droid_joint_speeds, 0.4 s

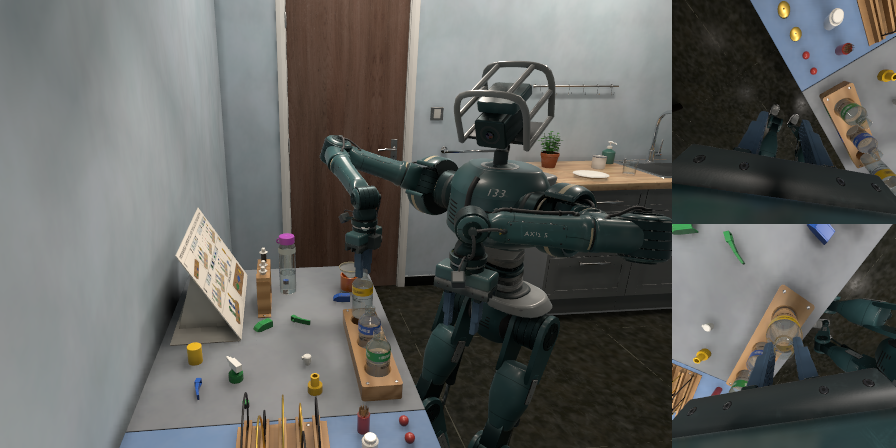R joints 116 43 -114 121 -77 76 148, 379 -156 192, 1 0 -100, -97 -25 -1, 26. L joints 112 50 -104 101 104 -90 63, 460 241 247, 0 -1 -100, 25 -97 1, 44. Torso joints 447. Base. Camera 1177 764 753, -57 -75 -33, -80 61 1

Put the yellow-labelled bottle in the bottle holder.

[-0.03, -0.01, -0.02, 0.03, -0.06, -0.04, 0.07, 0.82, 0.00, 0.00, 0.00, 0.00, 0.00, 0.00, 0.00, 0.60, 0.000, 0.000, 0.000, 0.000]
